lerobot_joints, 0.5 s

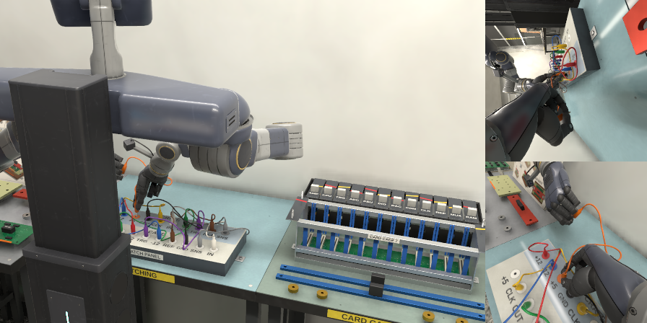R joints 8 75 -101 97 57 -50 75, 353 149 79, -37 24 -90, 83 53 -20, 0, tips 10 38 123, 17 56 126, 7 45 63, -10 43 56, -22 42 51. L joints 67 61 -82 67 121 -94 -162, 472 258 99, 48 -62 -61, 79 61 0, 0, tips 18 -38 106, 19 -52 108, 7 -45 63, -10 -43 56, -22 -42 51. Torso joints 560. Base. Camera -829 -551 787, 88 28 -39, 31 -95 1
{"right_j1.pos": 8.4, "right_j2.pos": 74.5, "right_j3.pos": -101.4, "right_j4.pos": 96.5, "right_j5.pos": 57.1, "right_j6.pos": -50.5, "right_j7.pos": 75.5, "right_grip.pos": 0, "right_thumb_x.pos": 10.1, "right_thumb_y.pos": 38.2, "right_thumb_z.pos": 122.9, "right_index_x.pos": 17.4, "right_index_y.pos": 56.3, "right_index_z.pos": 125.6, "right_middle_x.pos": 6.9, "right_middle_y.pos": 45.0, "right_middle_z.pos": 62.5, "right_ring_x.pos": -9.8, "right_ring_y.pos": 42.6, "right_ring_z.pos": 55.9, "right_little_x.pos": -22.1, "right_little_y.pos": 41.9, "right_little_z.pos": 50.9, "left_j1.pos": 66.8, "left_j2.pos": 61.4, "left_j3.pos": -81.9, "left_j4.pos": 66.6, "left_j5.pos": 120.6, "left_j6.pos": -93.9, "left_j7.pos": -162.4, "left_grip.pos": 0, "left_thumb_x.pos": 17.8, "left_thumb_y.pos": -37.6, "left_thumb_z.pos": 105.8, "left_index_x.pos": 19.1, "left_index_y.pos": -51.6, "left_index_z.pos": 107.5, "left_middle_x.pos": 6.8, "left_middle_y.pos": -44.6, "left_middle_z.pos": 62.8, "left_ring_x.pos": -10.0, "left_ring_y.pos": -43.2, "left_ring_z.pos": 56.1, "left_little_x.pos": -21.9, "left_little_y.pos": -42.3, "left_little_z.pos": 51.1, "t1.pos": 559.7, "forward.pos": 0.0, "left.pos": 0.0, "turn_left.pos": 0.0}

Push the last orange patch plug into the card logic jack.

{"right_j1.pos": 8.2, "right_j2.pos": 73.9, "right_j3.pos": -101.7, "right_j4.pos": 96.1, "right_j5.pos": 56.5, "right_j6.pos": -50.1, "right_j7.pos": 75.5, "right_grip.pos": 0, "right_thumb_x.pos": 18.4, "right_thumb_y.pos": 64.2, "right_thumb_z.pos": 110.9, "right_index_x.pos": 21.3, "right_index_y.pos": 27.1, "right_index_z.pos": 110.5, "right_middle_x.pos": 6.9, "right_middle_y.pos": 45.1, "right_middle_z.pos": 62.4, "right_ring_x.pos": -9.9, "right_ring_y.pos": 42.8, "right_ring_z.pos": 55.8, "right_little_x.pos": -21.8, "right_little_y.pos": 41.9, "right_little_z.pos": 50.8, "left_j1.pos": 66.7, "left_j2.pos": 61.4, "left_j3.pos": -81.9, "left_j4.pos": 66.3, "left_j5.pos": 120.7, "left_j6.pos": -94.0, "left_j7.pos": -162.5, "left_grip.pos": 0, "left_thumb_x.pos": 17.8, "left_thumb_y.pos": -41.5, "left_thumb_z.pos": 103.4, "left_index_x.pos": 20.1, "left_index_y.pos": -45.7, "left_index_z.pos": 103.6, "left_middle_x.pos": 6.8, "left_middle_y.pos": -44.7, "left_middle_z.pos": 62.9, "left_ring_x.pos": -10.1, "left_ring_y.pos": -43.0, "left_ring_z.pos": 55.9, "left_little_x.pos": -21.6, "left_little_y.pos": -42.2, "left_little_z.pos": 51.1, "t1.pos": 559.6, "forward.pos": 0.0, "left.pos": 0.0, "turn_left.pos": 0.0}
